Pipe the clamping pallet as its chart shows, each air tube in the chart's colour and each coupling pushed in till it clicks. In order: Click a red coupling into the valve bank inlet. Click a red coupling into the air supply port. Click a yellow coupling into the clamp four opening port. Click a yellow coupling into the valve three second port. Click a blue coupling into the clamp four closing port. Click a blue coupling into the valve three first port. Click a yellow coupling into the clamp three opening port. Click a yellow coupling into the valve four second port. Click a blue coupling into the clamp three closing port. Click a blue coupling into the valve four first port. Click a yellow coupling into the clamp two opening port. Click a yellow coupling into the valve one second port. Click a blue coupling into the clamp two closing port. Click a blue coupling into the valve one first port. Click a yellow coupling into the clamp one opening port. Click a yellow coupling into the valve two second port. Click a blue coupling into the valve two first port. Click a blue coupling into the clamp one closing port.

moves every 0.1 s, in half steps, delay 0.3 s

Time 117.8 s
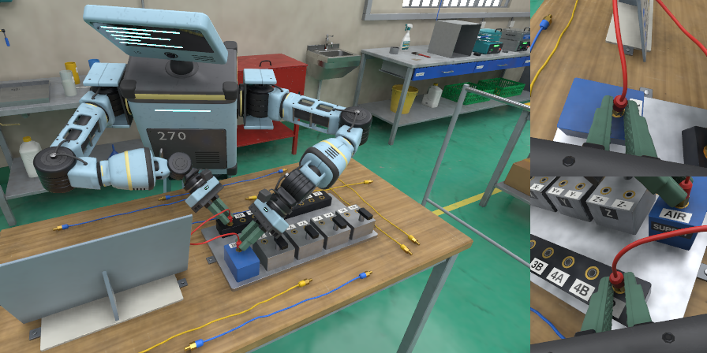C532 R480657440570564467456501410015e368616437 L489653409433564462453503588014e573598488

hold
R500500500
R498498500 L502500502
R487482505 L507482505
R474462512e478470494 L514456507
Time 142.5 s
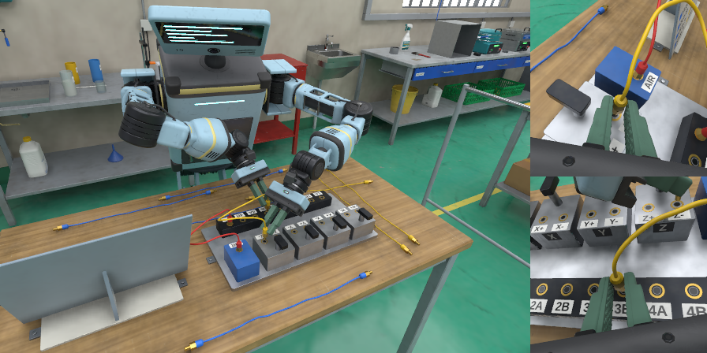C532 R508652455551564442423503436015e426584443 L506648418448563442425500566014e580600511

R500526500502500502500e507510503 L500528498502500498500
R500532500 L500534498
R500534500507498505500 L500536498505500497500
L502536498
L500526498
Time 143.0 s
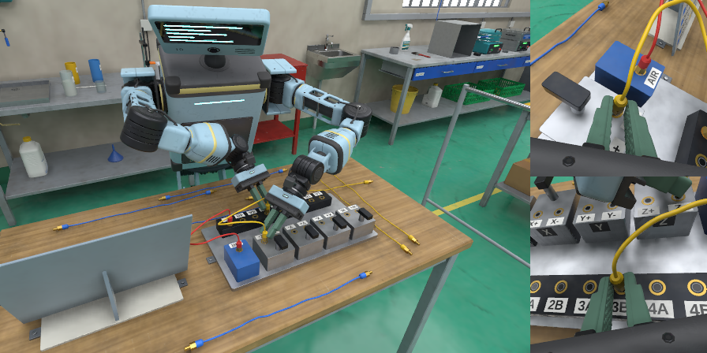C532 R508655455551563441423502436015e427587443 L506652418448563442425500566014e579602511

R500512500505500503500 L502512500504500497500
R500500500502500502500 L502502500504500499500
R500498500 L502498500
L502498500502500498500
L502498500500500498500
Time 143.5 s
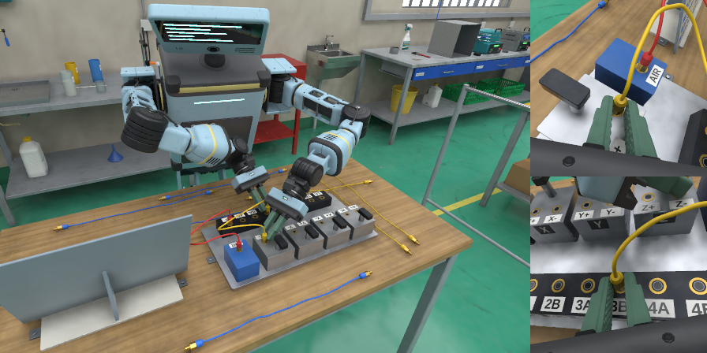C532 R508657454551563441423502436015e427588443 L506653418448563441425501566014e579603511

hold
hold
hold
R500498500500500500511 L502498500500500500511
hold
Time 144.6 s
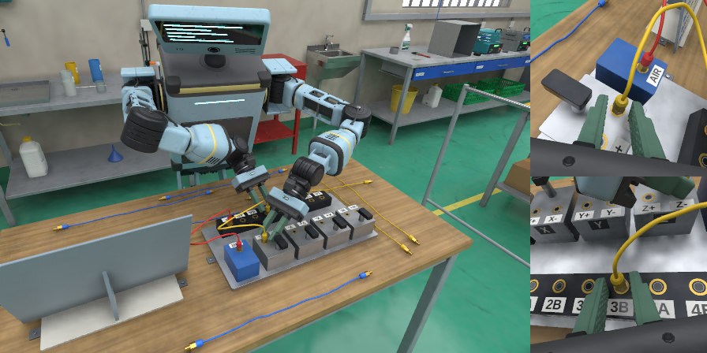C532 R508656454551564442424503436026e426587443 L507653418448563443426500567025e579603511

R477410527e483436506 L519424523
R473398526500498502500e471426506 L521412524
R468400521501496506500e461426508 L522416526502502498500e512480516
R457412507501492514500e442430506 L525424521504504491500e512454520
R445426491499486523503e420434507 L530434514507508484500e502442510
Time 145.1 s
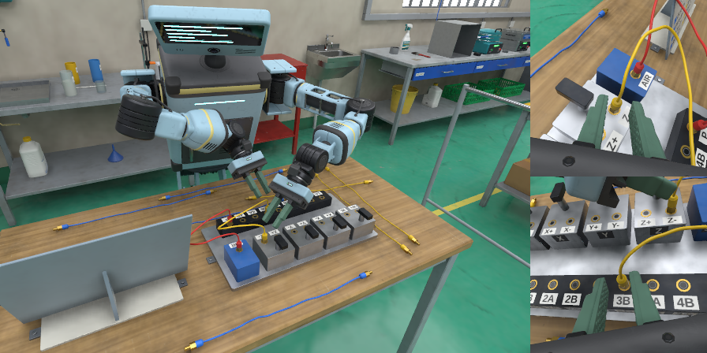C532 R504642458551564442424503436026e423577443 L509641421448563442425500567025e583597514

R438442478500480529500e407446507 L527454502510510480500e493452495
R439454472500478531500e408458509 L525482495513512475503
R441458472502478530500 L525492491513512473500
R441462472502478530500 L525496491511512473500
R441462472501478533500 L525496493513512473500
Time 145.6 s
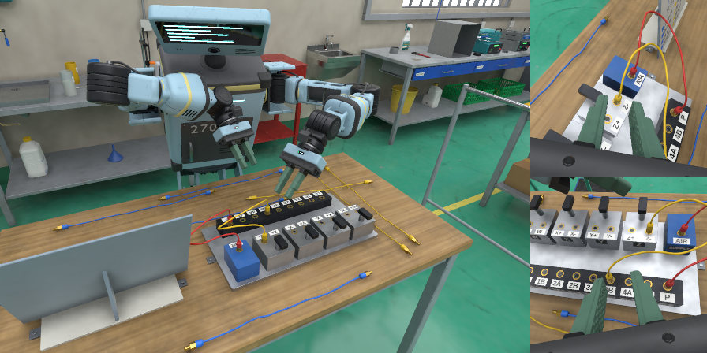C532 R492620459547571448431492428029e406559445 L517622425453571448429504570025e585586518

R441460472501476533503 L525494493513512473500
R441460472500478531500 L525494491513512473500
R441460472500478531500 L525496491513512473503
R441460472501478533500e457488517 L527494490510512471500
R439460470501478533500e463488518 L527494490510512471500
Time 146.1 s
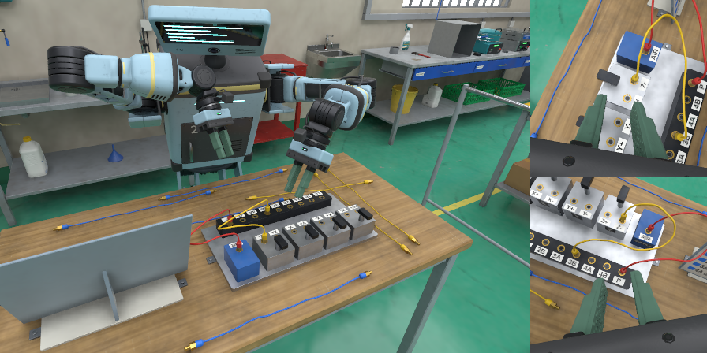C532 R475609452534584458453476415031e385554449 L523620423467586461440513579028e579579511

R439460470501478533500e466492515 L527494492513512473500
R439458470500478531500 L525494491513510473500
R450464474501482526500 L521494492510508478500
R463474481500486518500 L515494495507508484500
R480486490500492510500 L510498498504504491500
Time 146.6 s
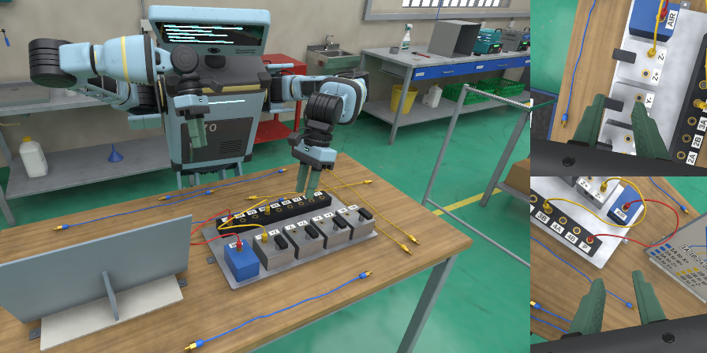C532 R459598445517592464480468408032e373551453 L530619421487596474453517587031e570573504

hold
hold
hold
hold
hold
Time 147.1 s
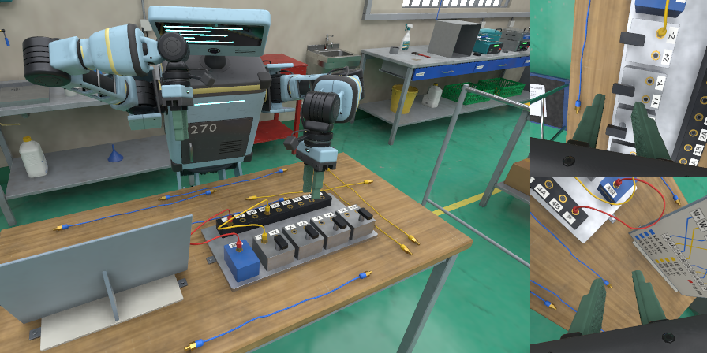C532 R450592440508594466495467406032e370551455 L534618419499598480460518590031e565570501

R502502500
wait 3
B503498503
B514493512
B528487525
B540482535
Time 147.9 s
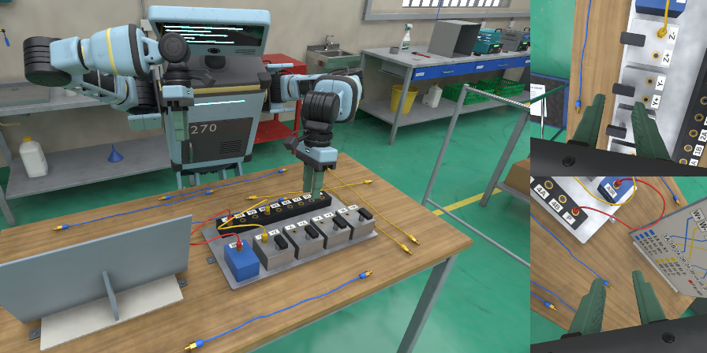C532 R451592440508594466495466406032e370551454 L534618419499598480460518590031e565570501

B544481538
B538483533
B526488522
L500494510 B511495510
hold
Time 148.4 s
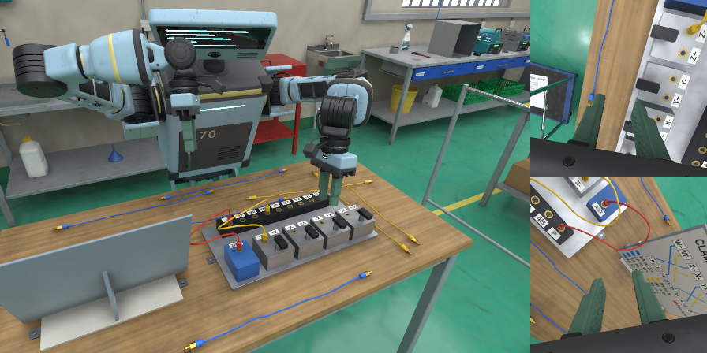C532 R460593423511594467504467406032e379551430 L545618410501598480452518586031e569570495

hold
hold
hold
hold
hold
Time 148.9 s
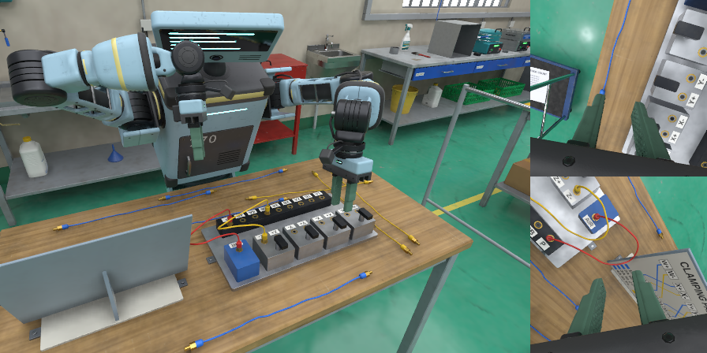C532 R465592418513594467508466406032e384551420 L551617408501598480448518584031e571570492

hold
R511500485499496506500 L506508499503502495500
R523500464499490513500 L516520497506504491500
R536500446498484521500 L523532493511508483500
R543500432498482527500 L529538494514510479500
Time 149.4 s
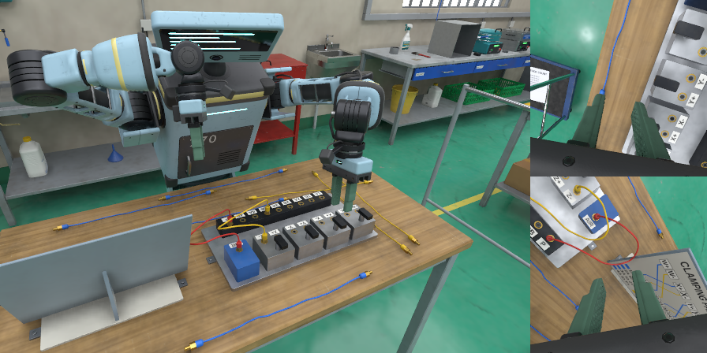C532 R465592417513594467507466406032e384551420 L551618408501598480448518584031e571570493

R548500427496480529500 L531540493514512477500
R550500426496478527500e582496501 L533542493514512477500
R548498429496478527500 L531540491514510477500
R548496427496478529500 L531538491515510476500
R548498427496478529500 L531538491515510476500
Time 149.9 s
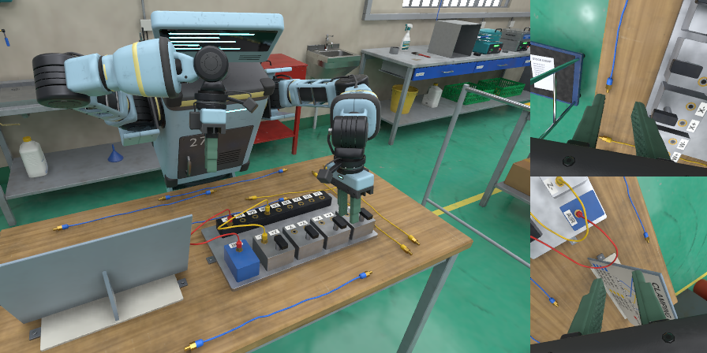C532 R475592402498594467527469409032e400551418 L557626406515598489458517589031e566573487

R548498425496480527500 L531540493514510477500
R546498429493480526500 L529538494512510477500
R545498431495480526500 L529538492512510479500
R542504436496480527500 L525540493514510479500
R539514441496478527500 L523548495514512477500
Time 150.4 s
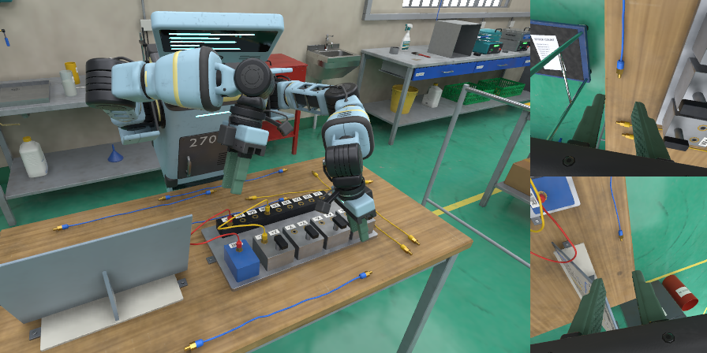C532 R487591382481591463552477418032e424553420 L566637404536593500470512595031e559578480

R528532457494478528500 L520558496514512477500
R515550472494478528500 L514568497514510479500
R505556485495480524500 L506564499510508481500
R500548492497486517500 L502550500507506486500
R500530498498492511500 L502528500504504491500
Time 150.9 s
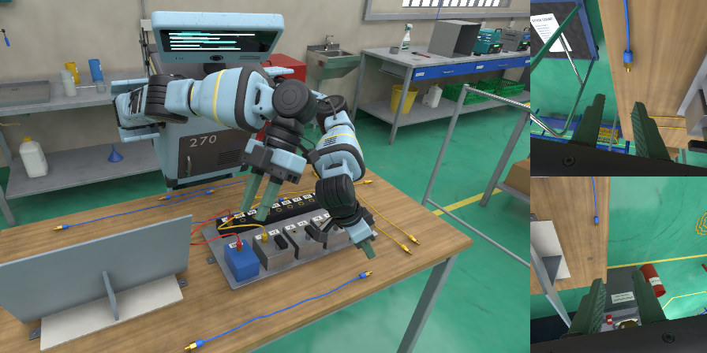C532 R497595367466583455571491430032e449563428 L573649402555584506482505598031e551587474

L500512500
hold
R500500500
hold
L500512502
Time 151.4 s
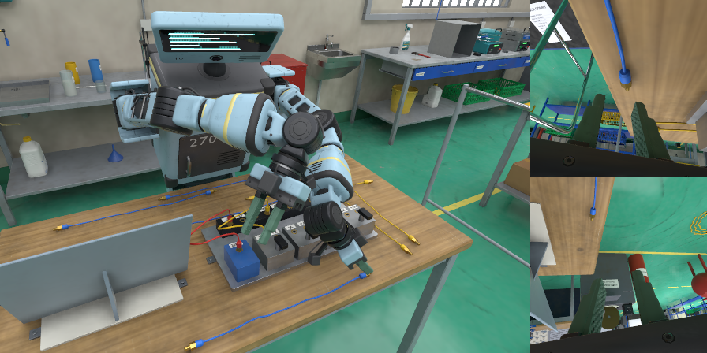C532 R498605365460576449579500438032e451568427 L574660402564576509487500599031e545595471

L501530504
L501538504
L502534502
L504526501
L504520501
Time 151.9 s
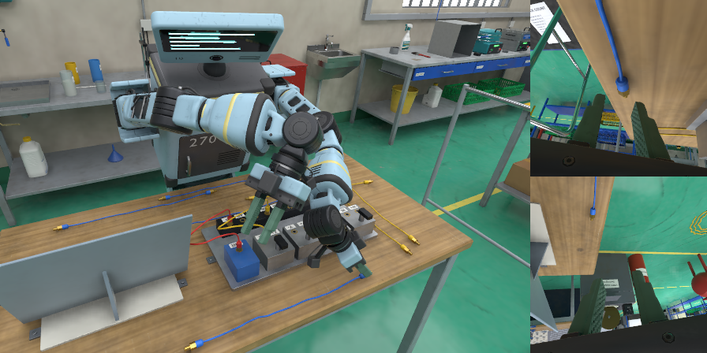C532 R498605365460577449579500438032e451568427 L574664403564576509487500599031e545597471

L504512499
hold
L500500500
L500500500500500500469
hold
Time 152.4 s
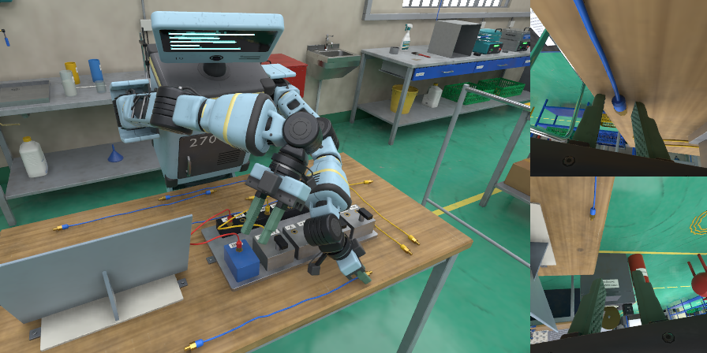C532 R498605365460577449579500438032e451568427 L575670403564577508487500599031e544602471

hold
hold
hold
L500492500
L500482500
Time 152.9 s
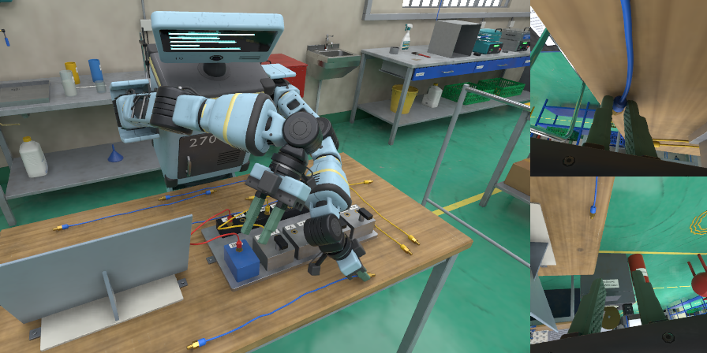C532 R498605365460577449579500438032e451568427 L575670403564576508487500599014e544602471

L500480500
hold
hold
hold
R500522500 L508500509500494500500
R500546500 L516498519500490500500
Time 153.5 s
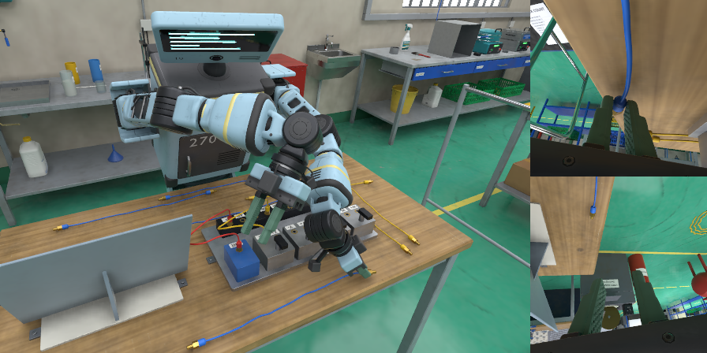C532 R498605365460577449579500438032e451568427 L574667403564577508487500599014e545599471

R500574500 L527498529500484500500
R500590500 L534498534500480500500
R500602500 L536498537500478500500
R500602500 L537498539500476500500
R500600500 L537498539502476500500
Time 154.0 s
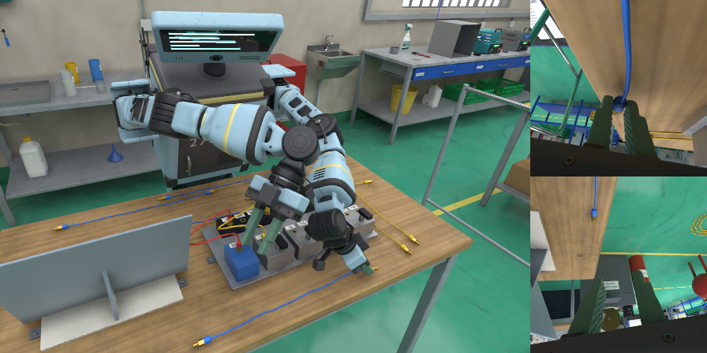C532 R498614364460576449579500438032e450572425 L578666407563576513480500598014e548599472

R500600500 L534498538502478500500
R500600500 L534498538500478500500
R500598502 L534496536500478500500
R500580502 L529498531500482500500
R500558502 L519498523500488500500
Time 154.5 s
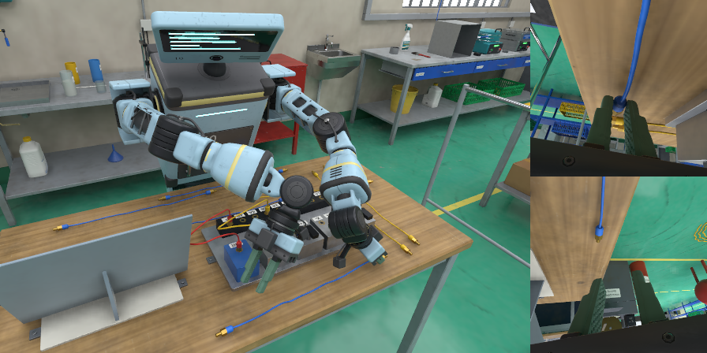C532 R498641364460576449578500438032e450585422 L588666417559576526459500591014e554599475

R500530500 L509498512500494500500
hold
L500500500
hold
hold
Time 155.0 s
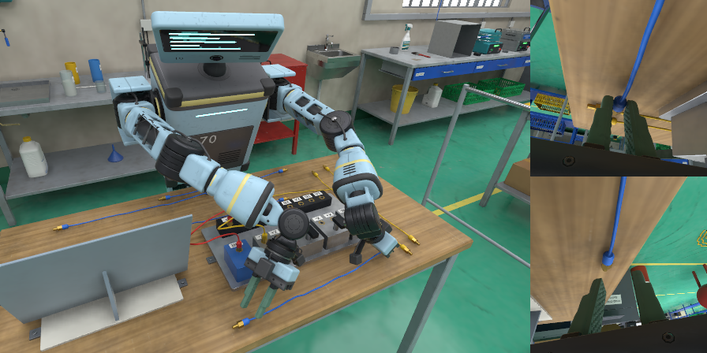C532 R498660365460576449578500438032e453596423 L594665424555577534447500585014e558598478

hold
hold
R498498500
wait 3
R492516500
R486532501500504500500
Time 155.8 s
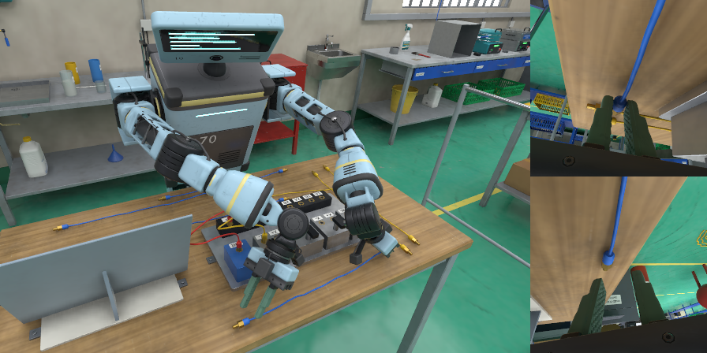C532 R498660365460576449579500438032e452596423 L594665424555576534447500585014e558599478

R485538499
R489532498
R493524495
R495518497
hold
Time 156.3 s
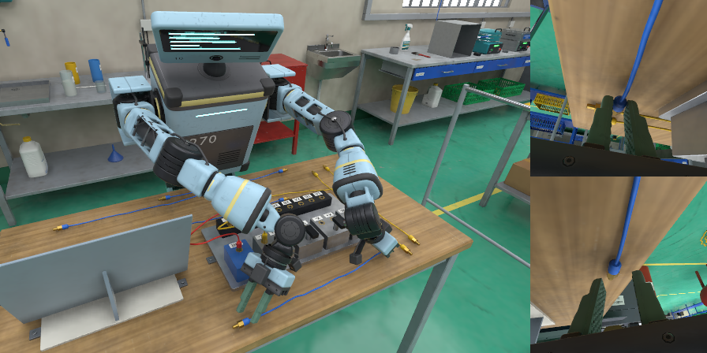C532 R496665365459576450577500437032e452599422 L594665424555576534447500585014e558599478

hold
R502500500500500500469
hold
hold
hold
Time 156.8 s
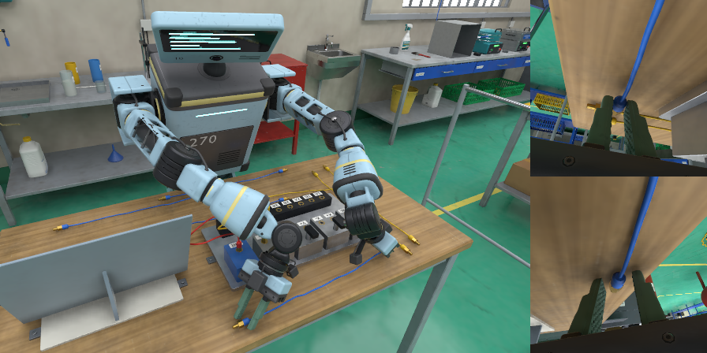C532 R494669364459576450577500437032e451601422 L594665424555576534447500585014e558599478

hold
hold
hold
hold
hold
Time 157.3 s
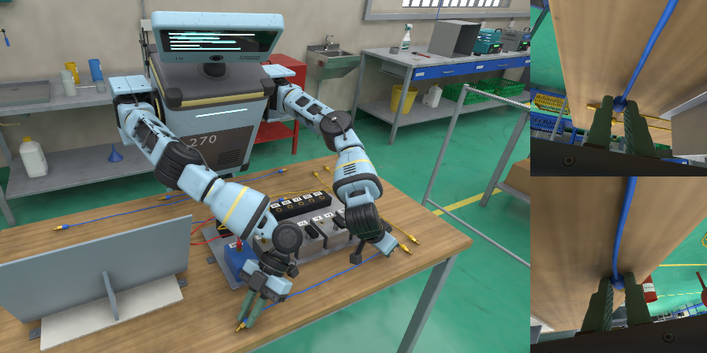C532 R495669364459576450577500437015e452601422 L594665424555577534447500585014e558599478

R500476500499502496500 L500480500498500502500
R500450500501506494500 L500456500497498505500
R500420500500508490500 L500428500493498506500
R498406502499510488500 L498416500493498508500
R500392500499512488500e478428492 L498404498494498509500
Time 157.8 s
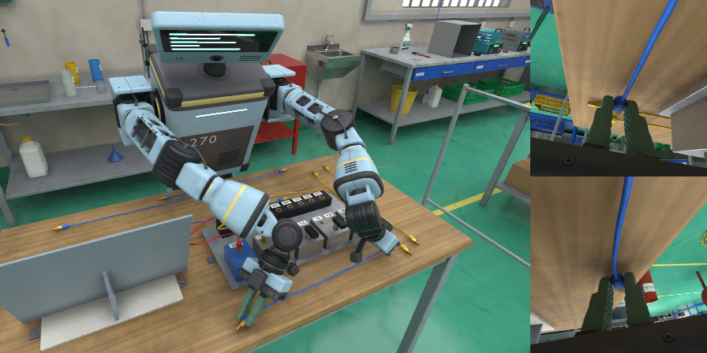C532 R495665364460577450577498436015e451600422 L594663424554577533447500585014e559598478

R500394502501512487500e483432497 L496404499494498509500
R500394502499512486500 L493406497492498510500
R497396505499514484500 L489408496490498510500
R490392510500516480500 L478406492488496513500e499448513
R482396514499520478500 L467410491489496515500e491450508
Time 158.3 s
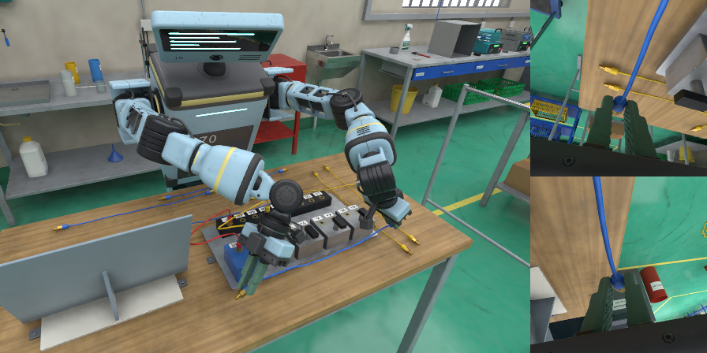C532 R495639364465581454569490429015e445582419 L593639423547583529445502584014e564583483

R475406519499522474500 L452416484487496517500
R470420525500524471500 L443424481485496517500
R467424525500524471500 L434430479483496518500
R465426528500524471500 L428432478482496520500
R467430527498524472500 L426436477482496522500
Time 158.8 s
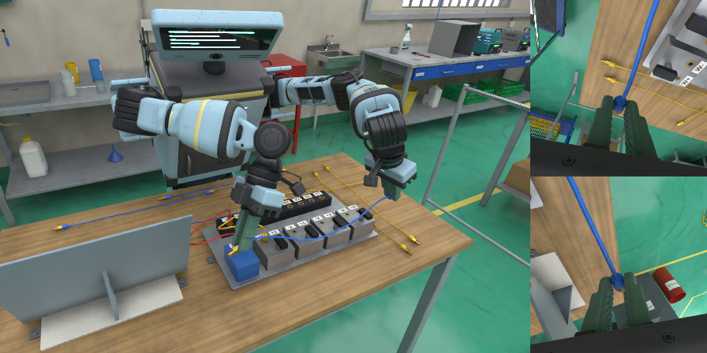C532 R491612368475587458552475418015e434566418 L585615420534592520442504582014e564570486

R467430527498524472500 L425436475482494522500
R467430527500524471500 L425436475484494520500
R467430525500524471500 L426436477484496520500
R467430525500524471500 L426436477482496520500
R468432525498522472500 L428438476482496520500
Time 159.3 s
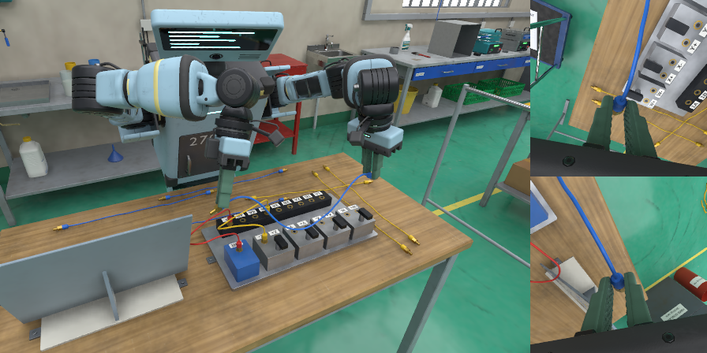C532 R482592376490591460525464410015e415555417 L565597414516599506438505578014e559562486

R474444522499518478500 L441448482485496517500
R481458516501514484500 L456464487490498512500
R491478508500508492500 L480482492
L495494495498500502500
hold
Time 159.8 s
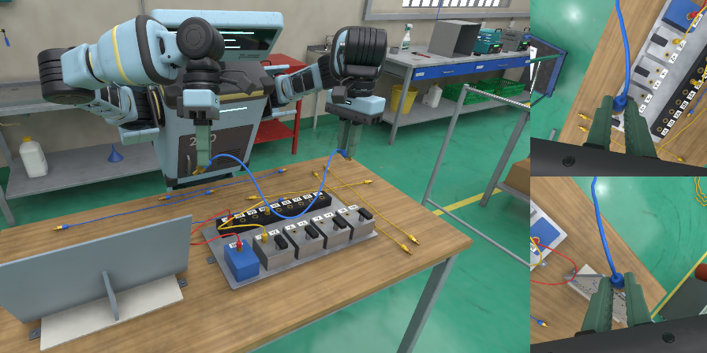C532 R473575383505592460497460408015e400549419 L547581409499600491434506575014e552556485

hold
hold
B494504505
B482511516
R501498506 B470519528
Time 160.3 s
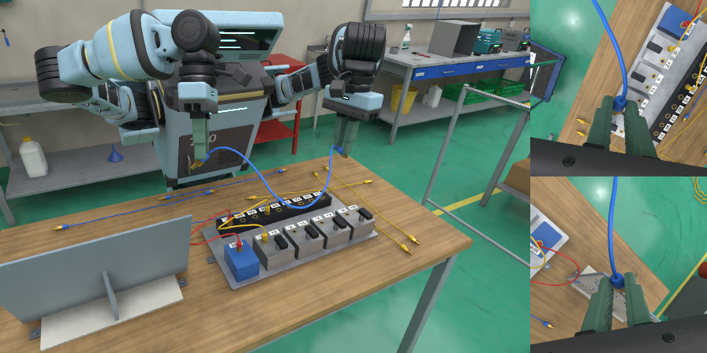C532 R473573383506591460494460408015e398549419 L545580408497599490434505575014e550555484

B462524535
B461525536
B467521530
B480513519
hold
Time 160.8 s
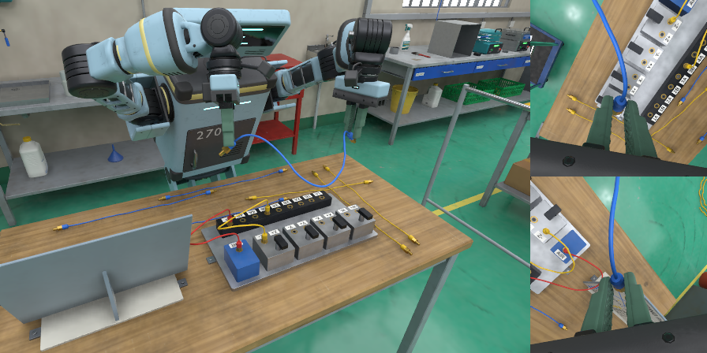C532 R487573402510591461502460408015e407549429 L557580432498599490428506569014e554555505

hold
hold
hold
hold
hold
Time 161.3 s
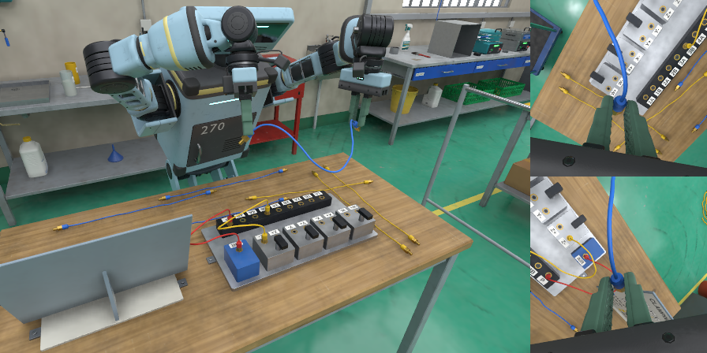C532 R493574411511592461506461408015e415549438 L561580445498599490425505566014e557555522

hold
hold
hold
hold
R507508515501504494500 L487508495496500503500
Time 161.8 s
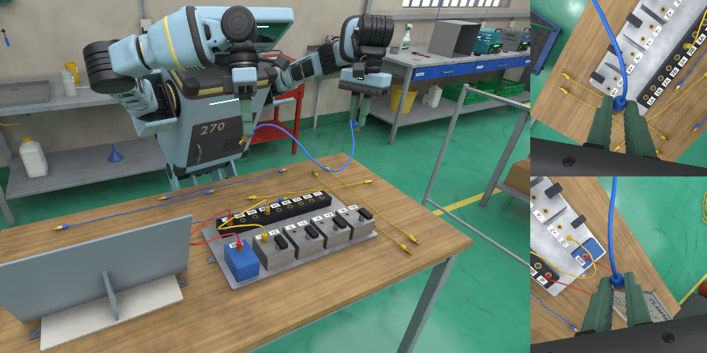C532 R493574411512591461506460408015e414549437 L562580445498599490425506565014e557555522

R515518532501510487500 L473520487491498508500
R522526548502516481500 L457532478488496511500
R529530559503520475500 L448536474483496516500
R532534565502522473500 L439540472481496516500
R532534565502522473500 L441540472481496516500
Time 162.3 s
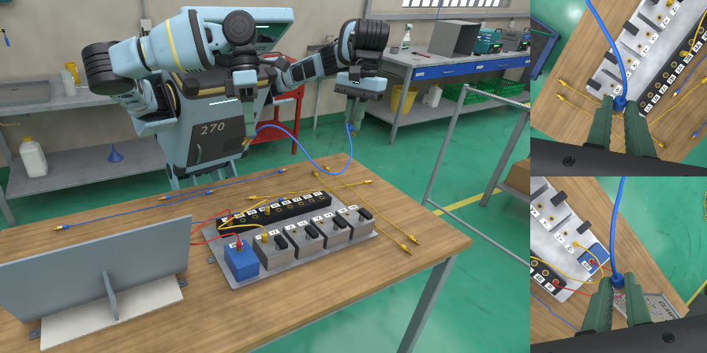C532 R495576416515591461499461408015e414549437 L558583443495599486424506564014e559556523

R532536567502522471500 L439542470481496518500
R530534565502522471500e511496504 L441542472481496518500
R530534565504522473500e517494505 L441540472481496516500
R530534565504522473500e526494507 L441538472481496516500
R532534565502522473500 L440540470483496516500
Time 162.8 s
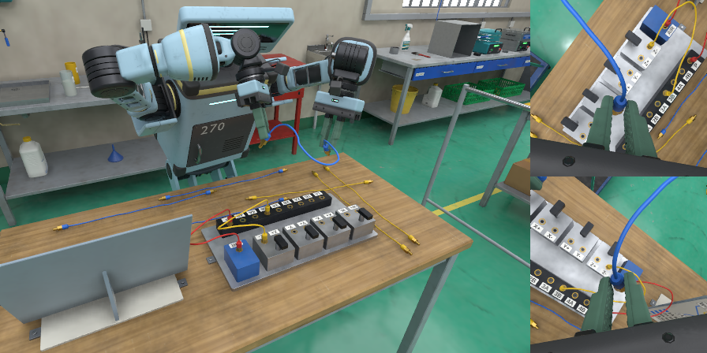C532 R504585433530586458471466411015e414551436 L541594436481593469421504561014e566563525

R530536563502522473500 L443544471483496516500
R529542561502522473500 L445544473481496516500
R526552558502522473500 L452550475483496516500
R522568546503520475500 L461556480485496515500
R517586533503516477500e553528501 L468564484486496513500
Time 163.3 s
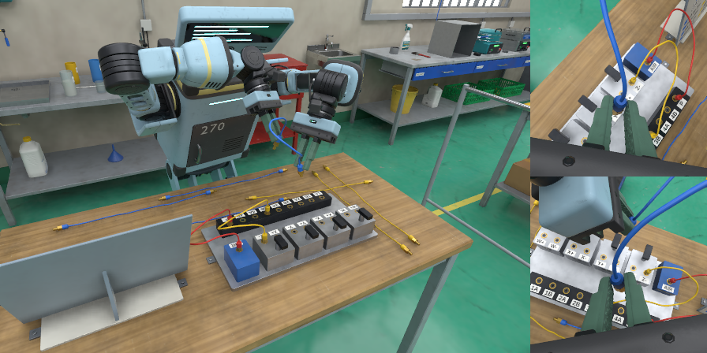C532 R512595450541578452446479419015e422549438 L525605428470583453418502557014e569572524

R510596516503512483500e546540494 L477568488488498511500
R503598505501510487500e541548489 L486570493489498508500e511540506
R500602500502510489500e538558488 L493574495491498508500e509542504
R500598500502508489500e539562490 L497570496491498508500e510544508
R498602500502508489500e537566492 L502574498491498508500
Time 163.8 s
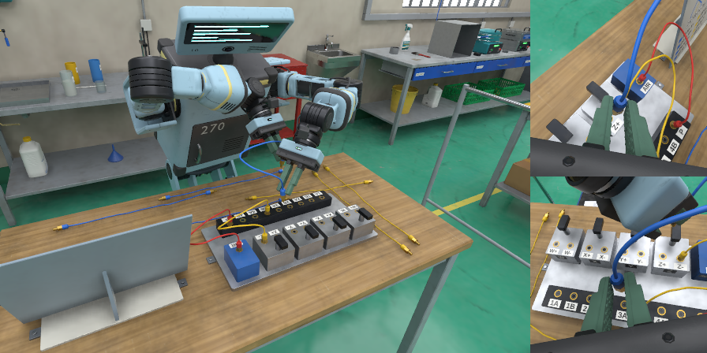C532 R517617459548570447431492428015e436555439 L516622423462572442416499555014e572584524

R500598500502508489500 L502570498491498506500
R500578500500506492500 L500558500495498505500
R500556500501504494500 L498542500496498503500
R498530500 L500520500
R498510500500502500500 L500506500
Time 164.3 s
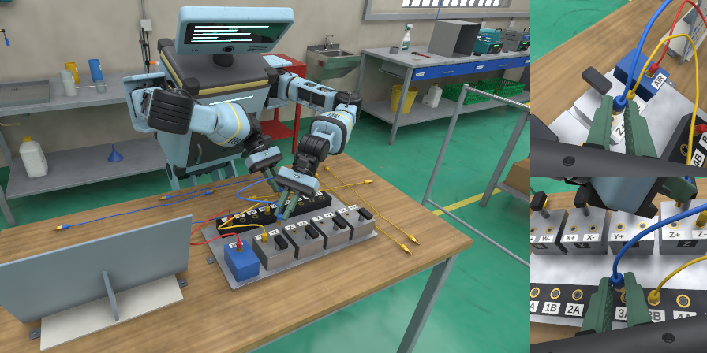C532 R517644459550566444425500434015e446572436 L516641423458565436415498553014e574597525

L500500500
hold
hold
hold
hold
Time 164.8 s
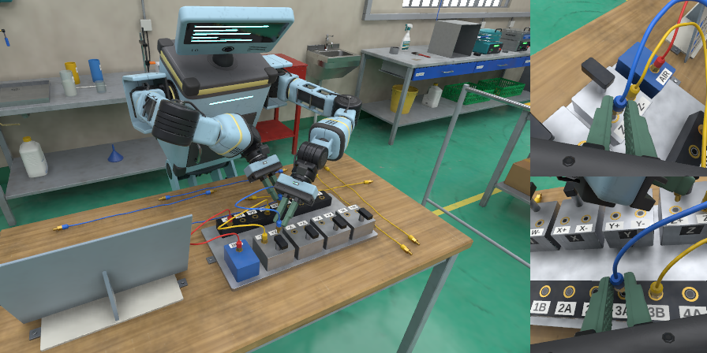C532 R517649459550565443424502436015e449579436 L516645423459564435415498553014e574600526

R500508500498500498500 L500508500498500500500
R502516502e509506502 L498516500
R502518502e511508506 L500518500498500502500
R500516500 L500514500
R498516500 L500516500
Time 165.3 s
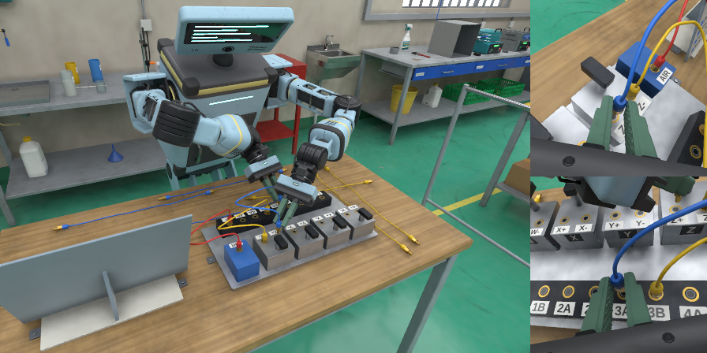C532 R517650459550564442424502436015e449580436 L515646423458564435415498553014e574601526

R500516500 L500516500
R500520500 L500520500
R500526500502500502500 L500528500
R502532500 L500534500504500497500
R502534500505498505500 L500534500507500496500
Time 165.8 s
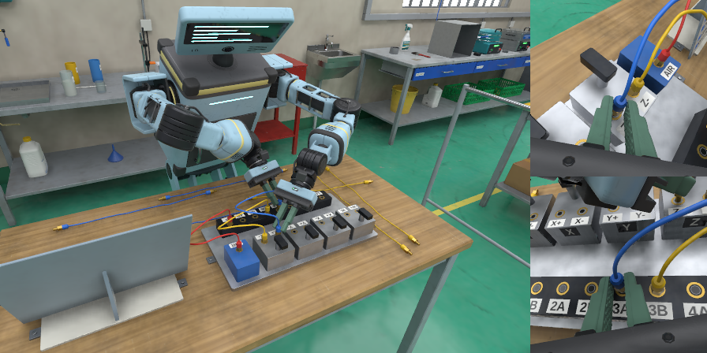C532 R517654459550564441423501436015e451582436 L515650423458563434415498553014e574604526

R502532500507498505500 L500534500
R500522500
R500512500505498503500e500496500 L500512500504502499500
R500500500502498502500 L500500500502502500500
R500498500 L500498500502500500500
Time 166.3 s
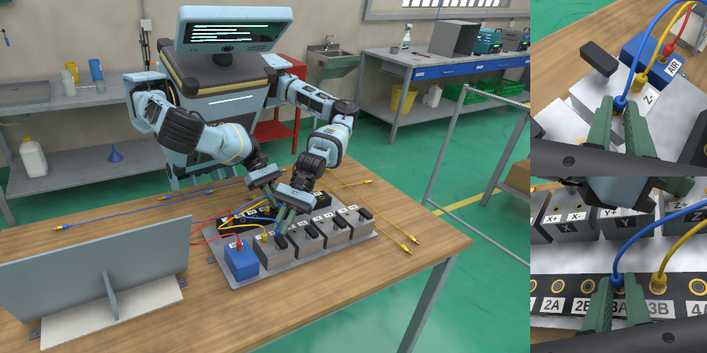C532 R517657459550563441423501436015e451585436 L515653423458562434415499552014e574605526

R500496500502500502500
hold
hold
R500496502500500498511 L500498500500500500511
hold
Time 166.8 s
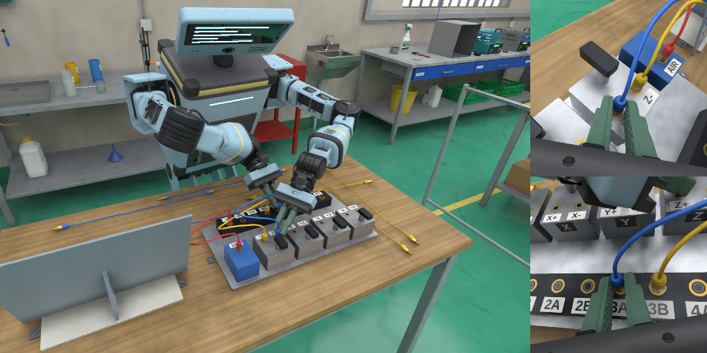C532 R517657459550564442424501436015e451584436 L515653423458563434415498553014e574605526

hold
hold
L500498502
R496492503 L501480504e505482503
R495480505 L504456507e509468506
R492466510 L506428511e512458510
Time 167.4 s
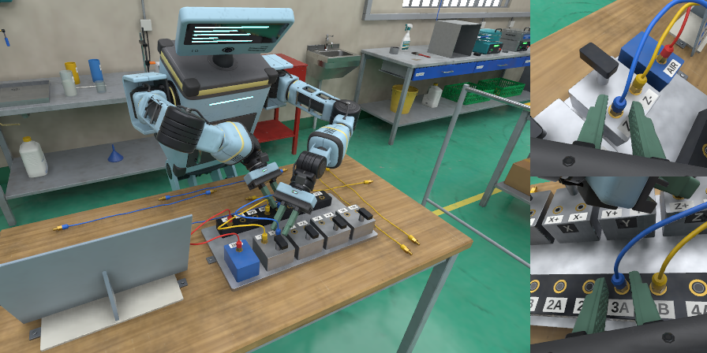C532 R517656459551564442424502436026e451583436 L515652422458563434415498553025e574605526

R488460513 L509410514e515452515
R488454513 L510400516e516446517
R488454511 L510402516
R488452513 L509400514
R488452513 L509398514
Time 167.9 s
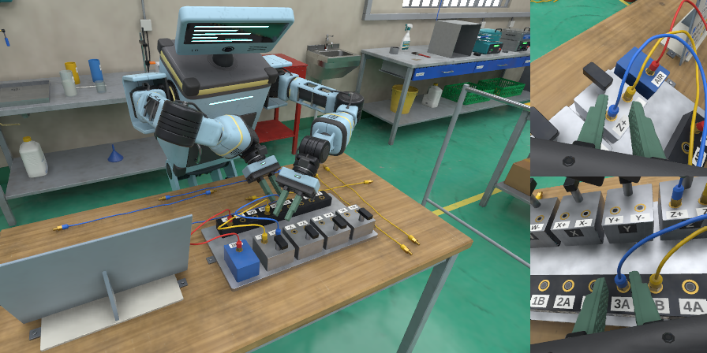C532 R516649461551564442424502435026e450579436 L517638425458563434415498553025e577596528

R488454513e493466506 L510400516
R490454512e491462508 L510400516e502472508
R488454513 L509400514e498452511
R488456513 L511408514e496446511
R492460510 L506414511e493452508
